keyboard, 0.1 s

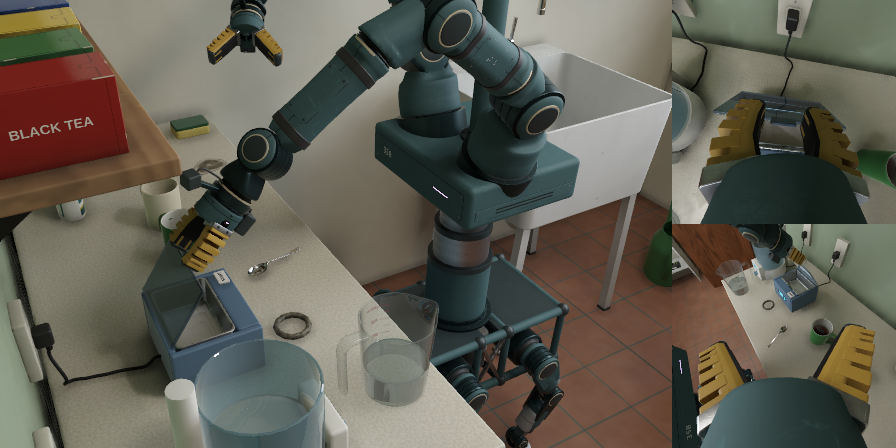R -184 468 1317, 1 49 -87, -100 -5 -4, 87. L -237 620 878, -64 69 -34, -47 0 88, 41. Camera 1687, 0 54 84, 100 1 0

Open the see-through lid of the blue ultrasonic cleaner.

L> f1 x1
